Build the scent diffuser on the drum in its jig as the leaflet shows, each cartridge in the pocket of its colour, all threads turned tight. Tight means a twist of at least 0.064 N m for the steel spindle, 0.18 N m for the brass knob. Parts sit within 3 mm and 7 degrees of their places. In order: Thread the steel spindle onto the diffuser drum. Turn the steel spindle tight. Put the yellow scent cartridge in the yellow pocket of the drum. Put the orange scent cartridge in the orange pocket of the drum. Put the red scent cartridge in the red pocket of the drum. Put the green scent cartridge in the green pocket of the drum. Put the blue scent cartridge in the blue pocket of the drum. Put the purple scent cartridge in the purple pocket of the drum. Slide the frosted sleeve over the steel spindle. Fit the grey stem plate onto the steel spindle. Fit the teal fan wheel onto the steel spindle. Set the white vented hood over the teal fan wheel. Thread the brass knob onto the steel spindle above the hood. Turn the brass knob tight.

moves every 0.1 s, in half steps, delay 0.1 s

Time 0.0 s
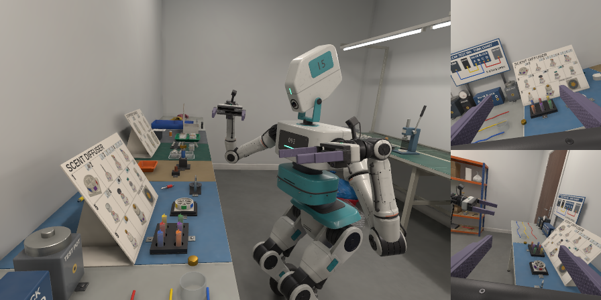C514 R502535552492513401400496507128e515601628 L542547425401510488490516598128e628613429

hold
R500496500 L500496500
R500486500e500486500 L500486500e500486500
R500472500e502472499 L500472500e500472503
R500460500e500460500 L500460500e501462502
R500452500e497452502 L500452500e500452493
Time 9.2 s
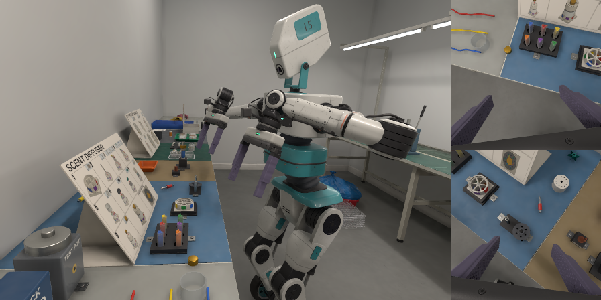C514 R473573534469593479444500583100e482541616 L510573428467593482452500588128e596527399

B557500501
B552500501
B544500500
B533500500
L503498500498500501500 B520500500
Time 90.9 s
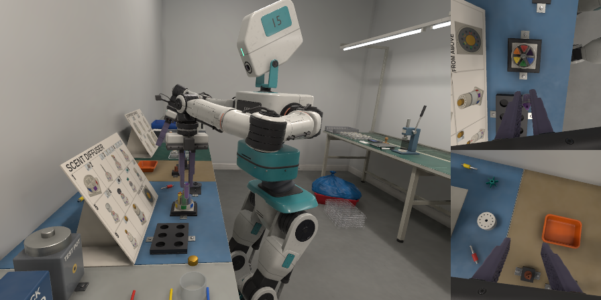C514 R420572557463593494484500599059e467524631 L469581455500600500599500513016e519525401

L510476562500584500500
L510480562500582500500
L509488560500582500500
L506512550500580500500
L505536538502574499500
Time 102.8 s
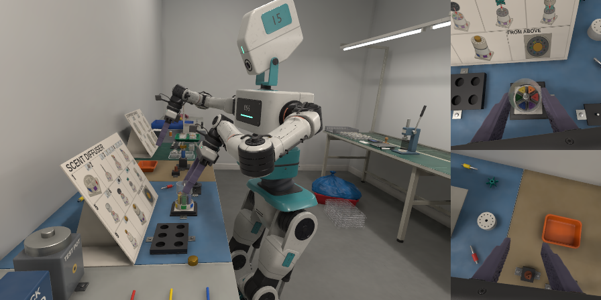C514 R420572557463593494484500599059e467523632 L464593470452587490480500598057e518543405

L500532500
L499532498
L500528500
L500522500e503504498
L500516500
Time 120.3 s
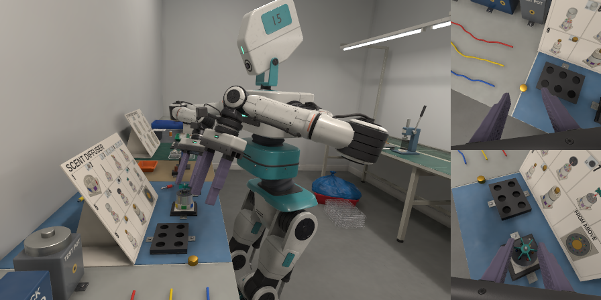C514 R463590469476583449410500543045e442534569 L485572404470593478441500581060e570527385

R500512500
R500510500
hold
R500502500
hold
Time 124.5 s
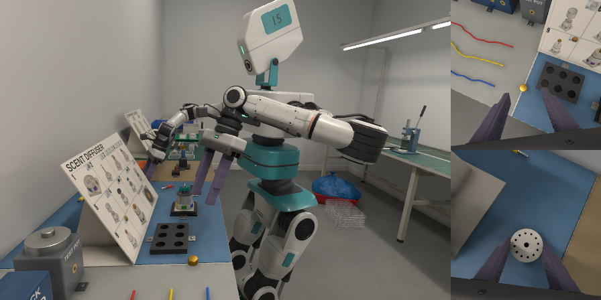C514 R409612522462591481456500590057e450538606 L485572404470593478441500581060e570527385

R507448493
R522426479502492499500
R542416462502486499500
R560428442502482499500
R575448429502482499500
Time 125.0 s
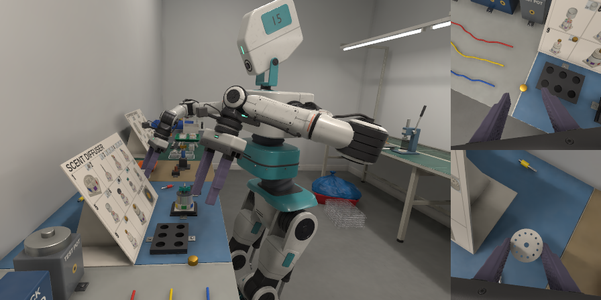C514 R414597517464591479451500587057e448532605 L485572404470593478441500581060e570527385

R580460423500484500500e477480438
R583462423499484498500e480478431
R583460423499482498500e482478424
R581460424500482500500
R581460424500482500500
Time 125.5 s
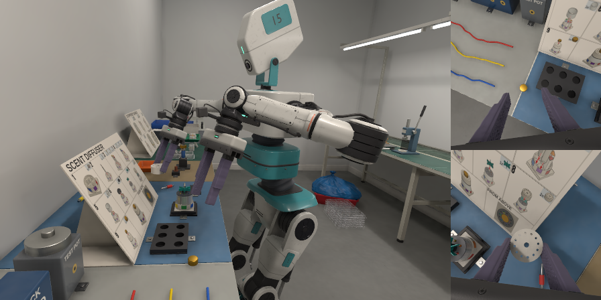C514 R436584496468591474437500578057e443526587 L485572404470593478441500581060e570527385

R582462422499484498500
R582466422499484498500
R576480428498482501500
R558518446498486501500
R535552467498490501500
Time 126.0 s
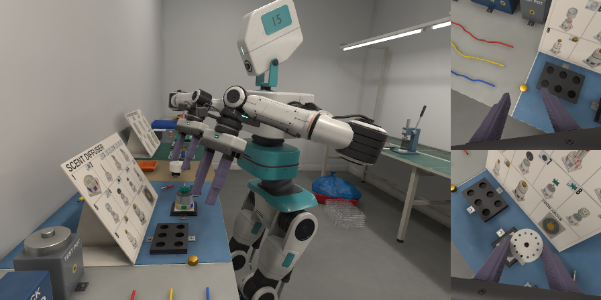C514 R460575473472591469424499565057e443522559 L485572404470593478441500581060e570527385

R518558484497494500500
R508548494
R502538499
R498530501500498500500
R498516501
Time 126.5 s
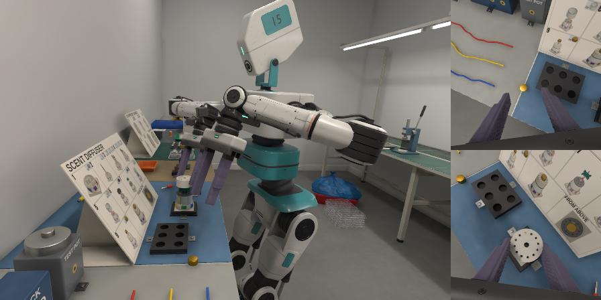C514 R464589470474591467422500563057e444529557 L485572404470593478441500581060e570527385

R500504500
hold
hold
R500502500
R501504502
R501508502
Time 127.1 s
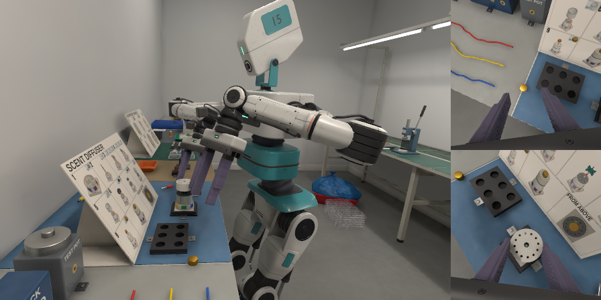C514 R464590470474591467422500562057e444529557 L485572404470593478441500581060e570527385

R501510502
R500512500
R500512500
R500512500
R500510500
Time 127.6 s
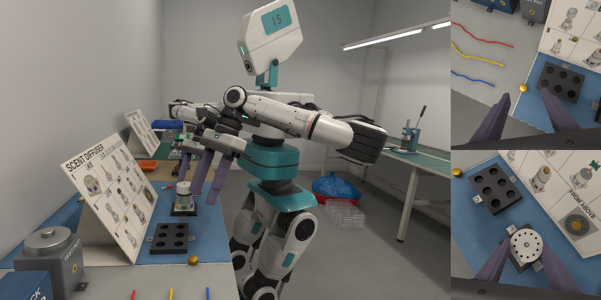C514 R464593471474591467422500562057e444531557 L485572404470593478441500581060e570527385

R500506500
hold
hold
hold
hold
R500498500500502500500
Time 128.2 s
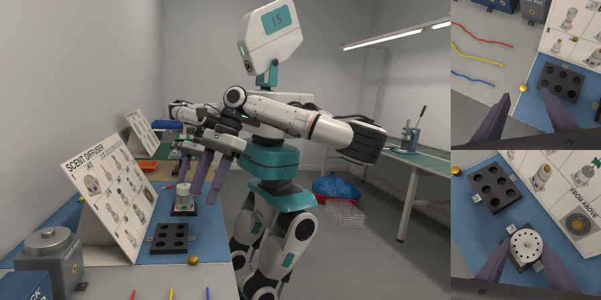C514 R464595471474591467422500562057e444532558 L485572404470593478441500581060e570527385

hold
hold
R500498500
hold
hold
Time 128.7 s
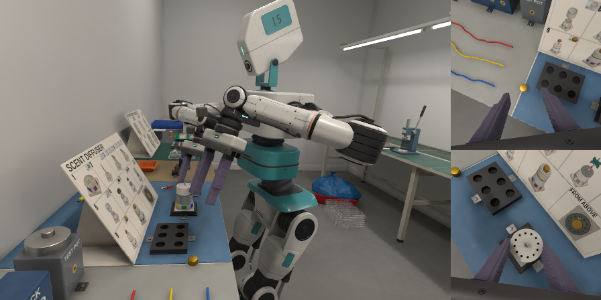C514 R464594471474591467422500563057e444532557 L485572404470593478441500581060e570527385

hold
R500500500500500500517
hold
hold
hold
R500486500e498482501 L499510498504490499488
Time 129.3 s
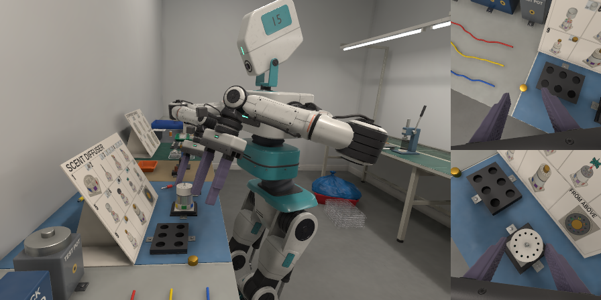C514 R464594471474591467422500563074e444532557 L485572404470593478441500581060e570527385

R498458501e498472501 L495528494513472498500
R489444523502506499500e494466519 L495550489522452496500
R470450558503516498500 L492568486528434495500
R453460588502522496486 L489574485530424493500
R445468606502526496500 L489576485527420490500
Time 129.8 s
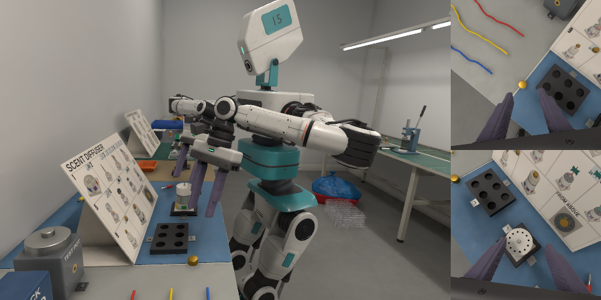C514 R461584477472591470426500567074e443525562 L483582401479597484417491555048e566530385

R443474612504530495500 L489576485525422487500
R443476612504530495500 L491574484521424488500
R441478614503530498500 L492562486513436488500e467518506
R442478615504530499500 L494546492509454491500e472510505
R442478615503530498500 L496528495504474495500
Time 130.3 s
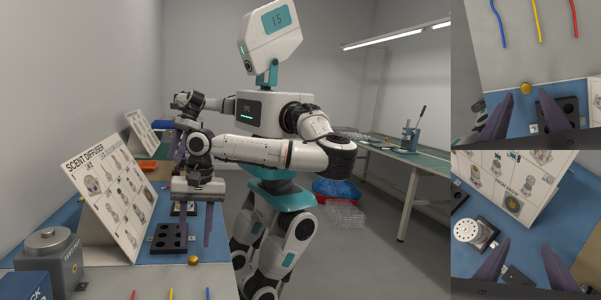C514 R445576507469593479447502585060e444522593 L481603397498600498401497484048e556537387

R441480614502530499500 L500512497502490499500
R443484612503528500500
R447490607503526500500e552494583
R449496601503522500500
R452502594501518502500
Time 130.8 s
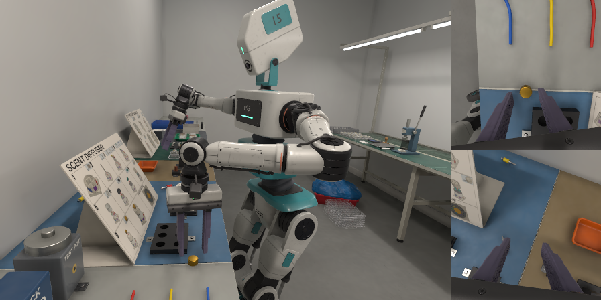C514 R429571541465593489473501596060e460521624 L480606397500600500404500473048e555538387

R458506579501514502500
R472506557501510502500
R483504532501506502500
R492500513
hold
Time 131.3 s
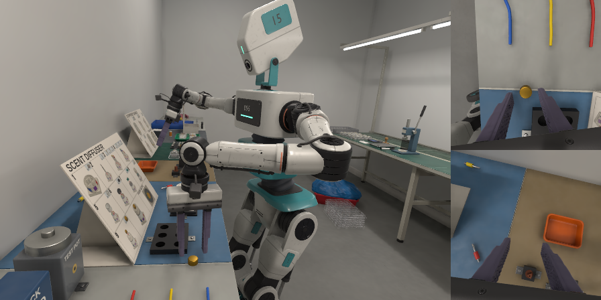C514 R421572557463593493482501598060e468523632 L480606397500600500404500473048e555538387

R500500500
hold
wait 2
L499500498
hold
hold
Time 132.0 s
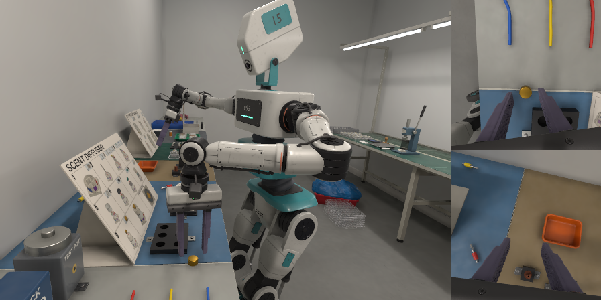C514 R420572557463593493483500599060e468523632 L480606396500600500404500473048e555538387

hold
L500516500
L501532502
L501534502
L500528500500500500460
L500516500500500500460
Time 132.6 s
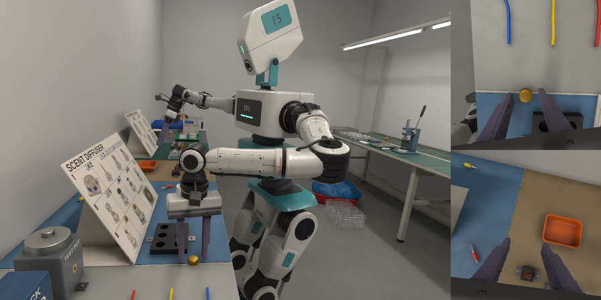C514 R420572557463593493483500598060e468523632 L480612397500600500404500473048e555539387

L500504500500500500460
hold
L500500500500500500468
hold
L500496500
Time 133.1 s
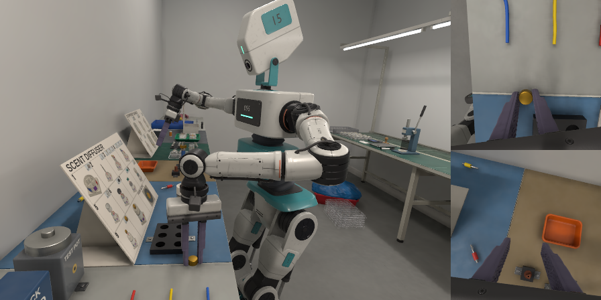C514 R420572557463593493483500598060e468523632 L480614397500600500404500473025e555540387

L499478506
L497458520
L487454554
L481460587
L478462602
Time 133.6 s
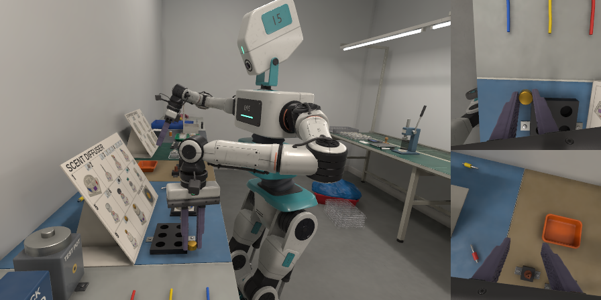C514 R420572557463593493483500599060e468523632 L478605405500600500404500473025e553539387

L476460604
L477460605
L477462605
L477462605
L477460605e422488539
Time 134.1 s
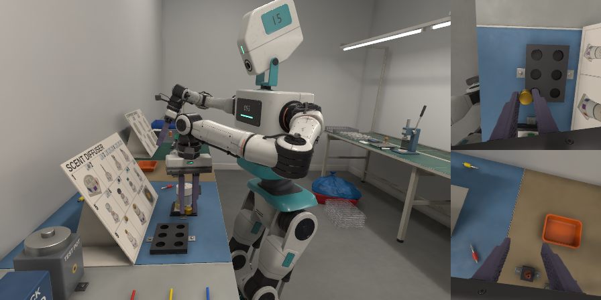C514 R420572557463593494483500599060e468523632 L472595434500600500404500473025e536539393

L479460604e421482544
L478462602e425466546
L478468597e432460546
L481476590e441464548
L486492567e460472536
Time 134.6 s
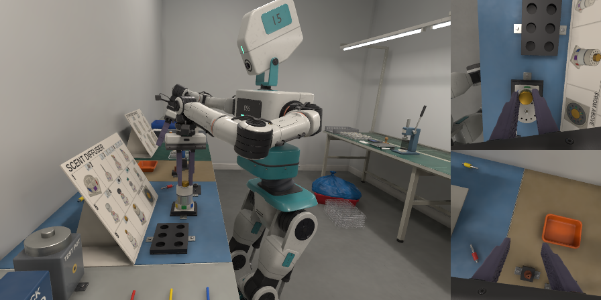C514 R420572557463593494483500599060e468523632 L466585462500600499404500473025e515532405

L491504539e480482520
L496508515e493498507
hold
L500500500
hold
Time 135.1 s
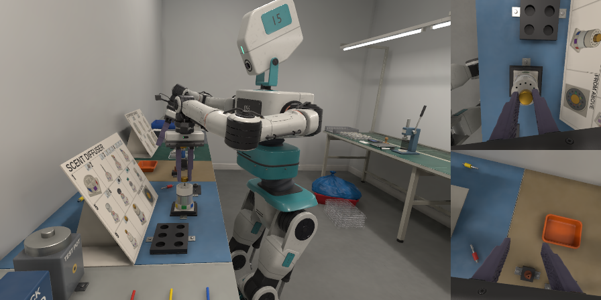C514 R420572557463593493483500598060e468523632 L464585470500600500404500473025e509528410

hold
L501508502
L503516500
L503516500
L500514500
hold
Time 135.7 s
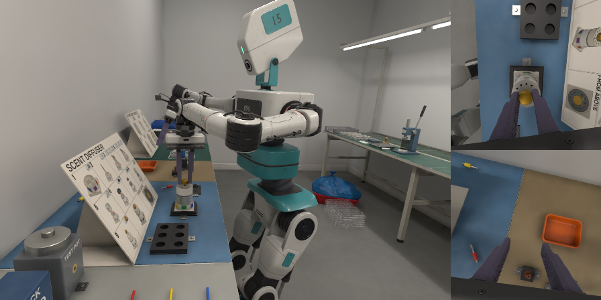C514 R420572557463593493483500598060e468523632 L464587470500600500404500473025e509530410

L500502500
hold
hold
L500500500500538500500
L500500500500576500500
L500500500500594500500
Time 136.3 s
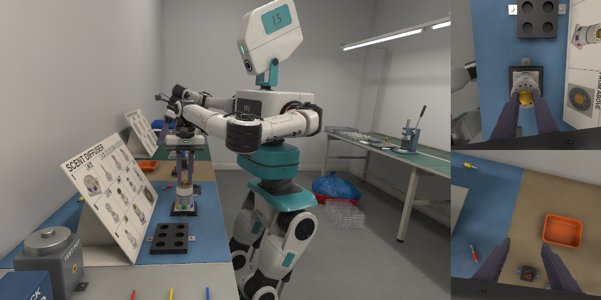C514 R420572557463593493483500599060e468523632 L464589470500600500401500484025e509530410

L500500500500604500500
L500500500500608500500
L500500500500608500500
L500502500500608500500
L500502500500608500500
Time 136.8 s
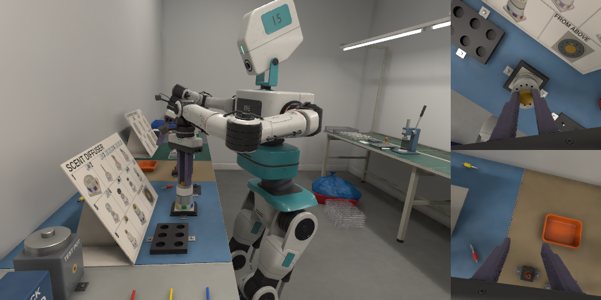C514 R420572557463593493483500599060e468523632 L464589470500600500432500573025e509530410

L500500500500608500500
L500500500500610500500
L500500500500610500500
L500500500500608500500
L500502500500608500500
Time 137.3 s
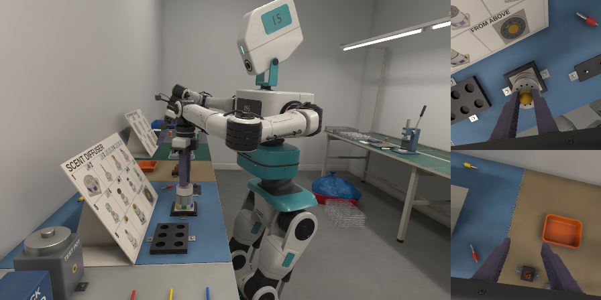C514 R420572557463593493483500598060e468523632 L464589470500600500530500595025e509529410

L500502500500608500500
L500500500500608500500
L500500500500610500500
L500500500500610500500
L500502500500608500500
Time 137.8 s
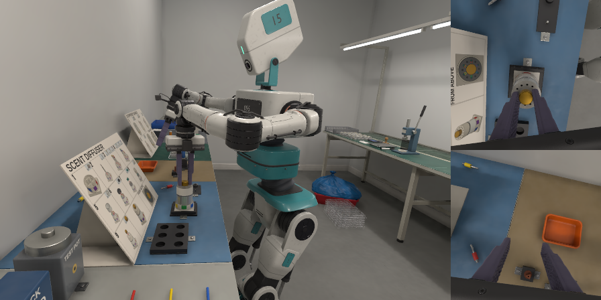C514 R420572557463593493483500598060e468523632 L464589470500600500599500512025e509529410

L500502500500608500500
L500502500500610500500
L500502500500610500500
L500502500500608500500
L500502500500608500500
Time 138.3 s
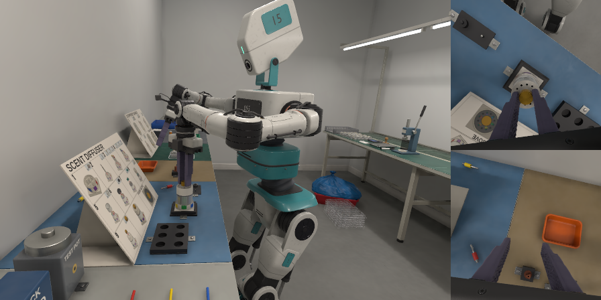C514 R420572557463593493483500598060e468523632 L464589470500600500560500420025e509528410

L500500500500608500500
L500502500500608500500
L500502500500608500500
L500502500500600500500
L500502500500584500500
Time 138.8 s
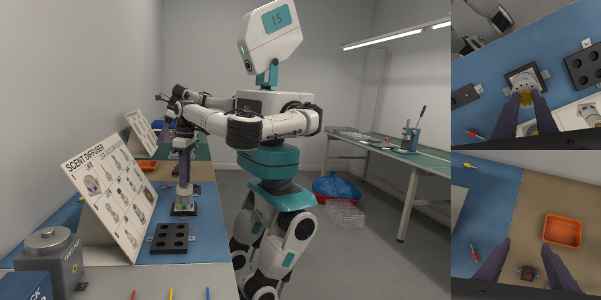C514 R420572557463593493483500599060e468523632 L464589470500600500471500404025e509528410

L500502500500550500500
hold
L500500500500502500500
hold
L500502500500500500510
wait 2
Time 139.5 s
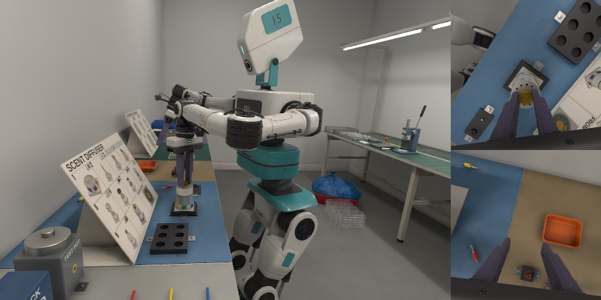C514 R420572557463593493483500598060e468523632 L464589470500600500436500424025e509528410

hold
L500500500500496500500
L500498500500478500500
L500498500500454500500
L500500500500424500500
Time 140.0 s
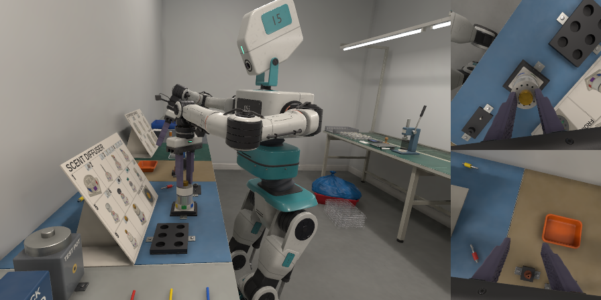C514 R420572557463593493483500598060e468523632 L464589470500600500441500419035e509528410

L500500500500402500500e500496500
L500500500500396500500
L500500500500394500500
L501502502502392499500
L500500500502392499500
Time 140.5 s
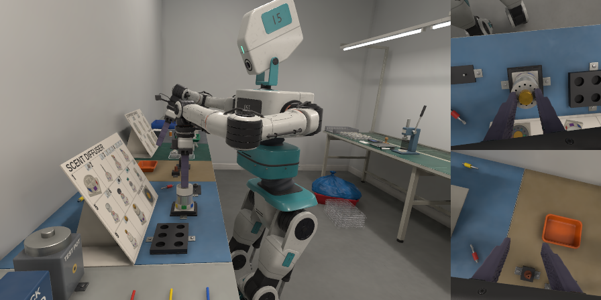C514 R420572557463593493483500598060e468522632 L464589470500600500526500403035e509528410

L500500500500392500500
L500500500500392500500
L500500500500392500500
L499500498500392500500e498492501
L500500500500394500500
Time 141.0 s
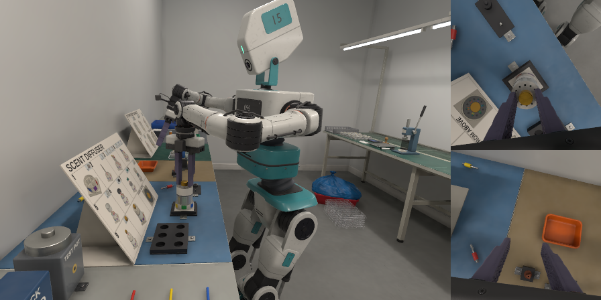C514 R420572557463593493483500598060e468522632 L464589470500600500596500473035e509529410

L500498500500394500500
L500498500500392500500
L500500500500392500500
L500500500500392500500
L500500500500392500500
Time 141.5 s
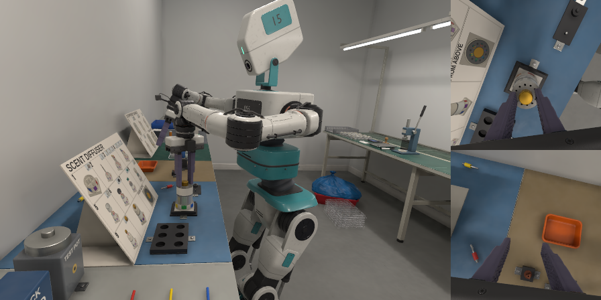C514 R420572557463593493483500599060e468523632 L464589470500600500572500569035e509528410

L500500500500392500500
L500500500500394500500
L500500500500394500500
L500500500500392500500
L500500500500392500500
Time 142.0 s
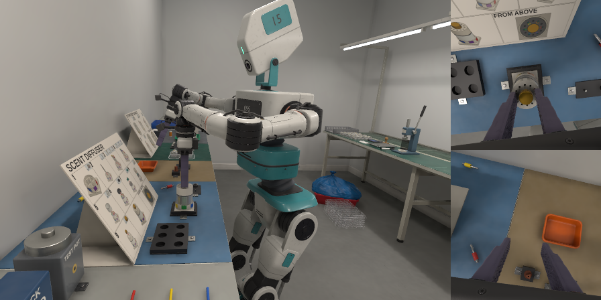C514 R420572557463593493483500598060e468523632 L464589470500600500478500597035e509529410

L500500500500392500500
L500500500500392500500
L500500500500396500500
L500500500500416500500
L500500500500440500500
